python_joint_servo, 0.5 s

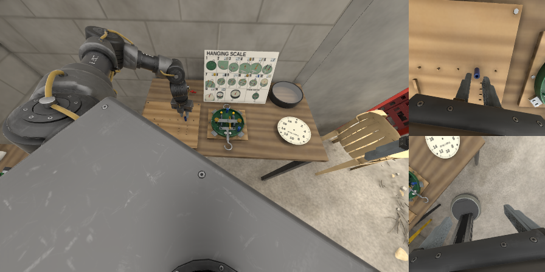R joints -32 146 36 127 -52 28 170, 423 -301 407, 0 0 -100, 0 -100 0, 110. L joints 73 56 -107 101 -62 -15 -25, 431 402 59, 0 0 -100, 36 -93 0, 24. Torso joints 898. Base. Head 34 63. Camera 103 35 725, 37 26 -89, 56 -83 0
right.servo_j([-0.559, 2.539, 0.633, 2.224, -0.915, 0.487, 2.968])
right.gripper.move(0.110)
left.servo_j([1.276, 0.969, -1.860, 1.771, -1.078, -0.265, -0.440])
left.gripper.move(0.024)
torso.move(0.898)
base.move(0.000, 0.000, 0.000)
head.move(0.599, 1.101)

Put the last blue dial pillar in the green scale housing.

right.servo_j([-0.556, 2.540, 0.633, 2.224, -0.916, 0.490, 2.968])
left.servo_j([1.255, 0.947, -1.897, 1.726, -1.019, -0.268, -0.464])
torso.move(0.897)
head.move(0.598, 1.100)
